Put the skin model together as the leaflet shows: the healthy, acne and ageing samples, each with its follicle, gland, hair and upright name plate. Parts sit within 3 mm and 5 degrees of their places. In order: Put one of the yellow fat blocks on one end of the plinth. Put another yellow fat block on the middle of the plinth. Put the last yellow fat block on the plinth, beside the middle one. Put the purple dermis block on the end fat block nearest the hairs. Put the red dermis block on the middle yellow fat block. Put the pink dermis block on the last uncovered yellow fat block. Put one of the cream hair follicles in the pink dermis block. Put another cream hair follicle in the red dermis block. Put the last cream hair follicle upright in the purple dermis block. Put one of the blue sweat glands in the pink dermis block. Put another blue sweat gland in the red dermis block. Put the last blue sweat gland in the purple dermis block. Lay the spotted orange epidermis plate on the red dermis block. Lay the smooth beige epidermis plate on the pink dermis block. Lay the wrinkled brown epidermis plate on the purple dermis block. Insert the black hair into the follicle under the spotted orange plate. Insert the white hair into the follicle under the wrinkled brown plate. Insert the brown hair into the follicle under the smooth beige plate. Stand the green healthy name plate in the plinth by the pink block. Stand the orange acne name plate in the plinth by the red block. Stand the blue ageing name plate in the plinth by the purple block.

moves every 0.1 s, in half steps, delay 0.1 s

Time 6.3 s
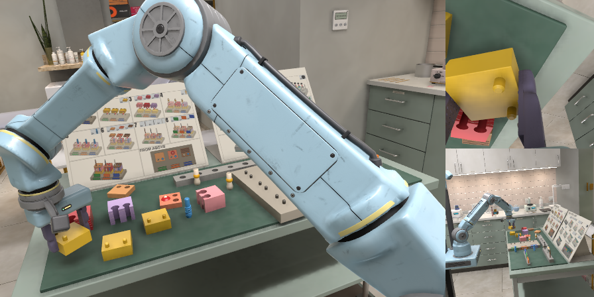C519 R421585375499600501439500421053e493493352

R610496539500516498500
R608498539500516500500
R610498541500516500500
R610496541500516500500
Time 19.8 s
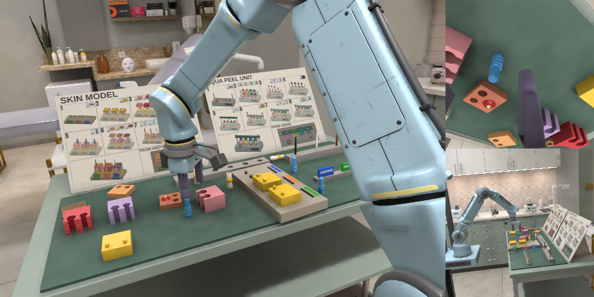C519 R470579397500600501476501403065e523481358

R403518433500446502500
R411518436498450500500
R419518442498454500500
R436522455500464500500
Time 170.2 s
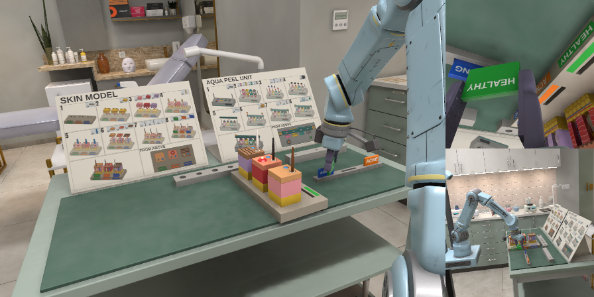C519 R559583430489599506460501408049e572483361

R457498446500418500500
R459500446500418502500
R462504450498422502500
R468514459498438502500
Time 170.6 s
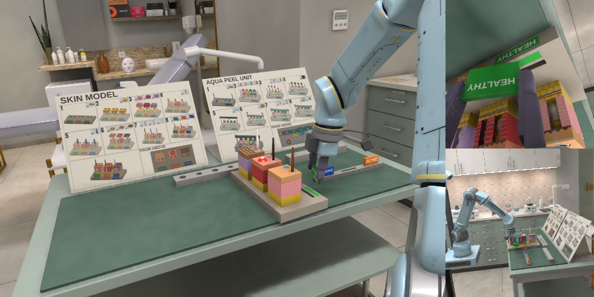C519 R550583418487599498520501402049e574481357

R477520471498458500500
R489512486500480500500
R496504496
hold
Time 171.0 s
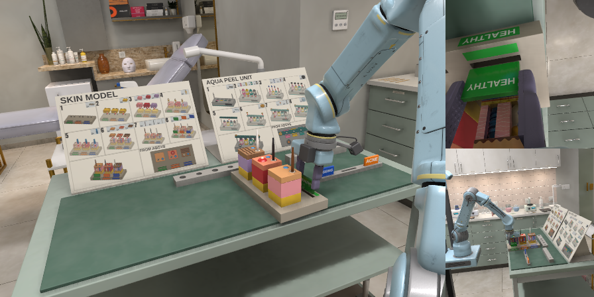C519 R547585414487599496540501408049e574481358

hold
R500502500
R500504500
R500506500
R500508500
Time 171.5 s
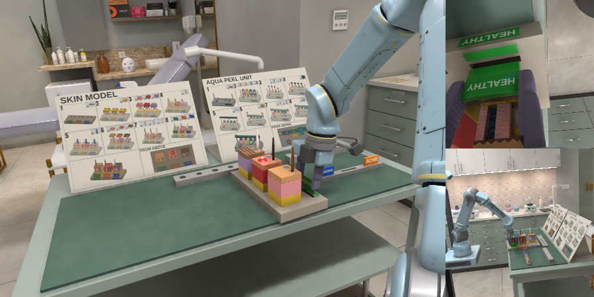C519 R547586414487599496539501408049e574482358

R500510500
R500510500
R500510500
R500510500
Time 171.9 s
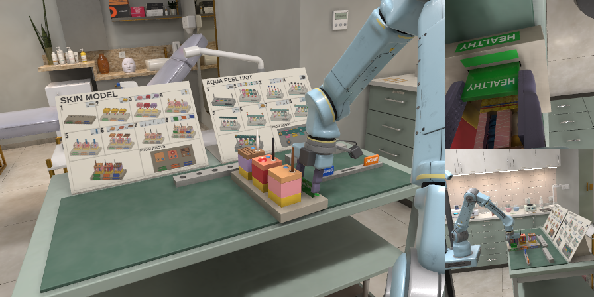C519 R547588414487599495539501408049e574483360

R500510500
R502508500
R502506500
R500504500
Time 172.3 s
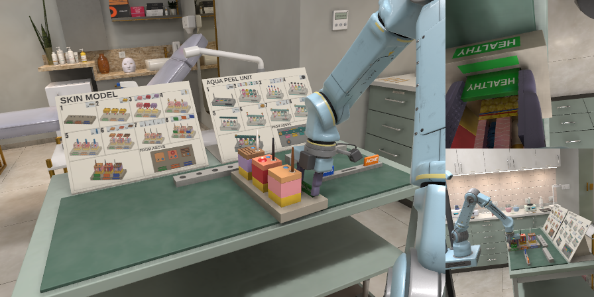C519 R547590414487599496539501408049e575483361

hold
hold
R500502500500500500510
R500502500500500500507
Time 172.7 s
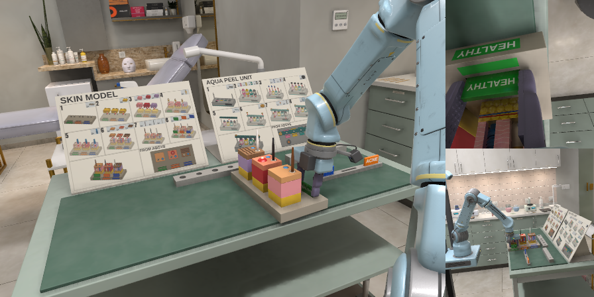C519 R547590414487599496539501408049e575483361

hold
hold
R500498498
R502496498
R502484496
